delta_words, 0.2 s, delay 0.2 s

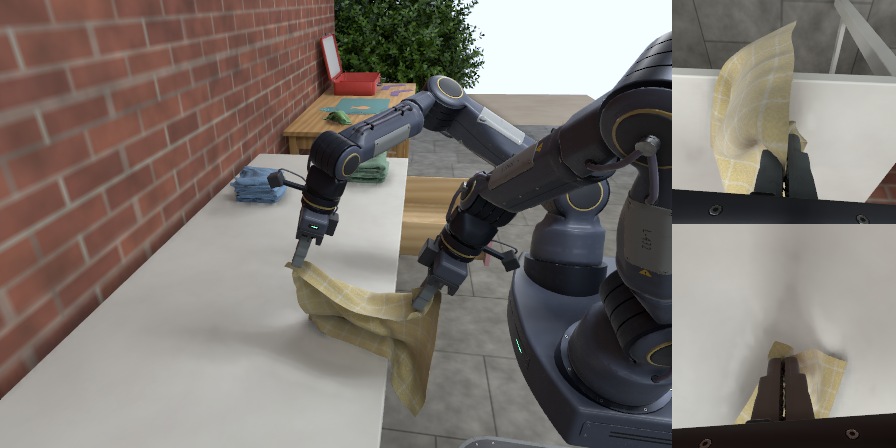R -86 447 723, -35 94 0, 0 0 100, 2. L 135 475 621, -40 91 10, -23 0 -97, 2. Base. Camera 1457, -1 46 89, 100 3 0

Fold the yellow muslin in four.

R left 14 up 29 away 19 cw 3 tipleft 1 open 1 L right 0 open 1 B500500500
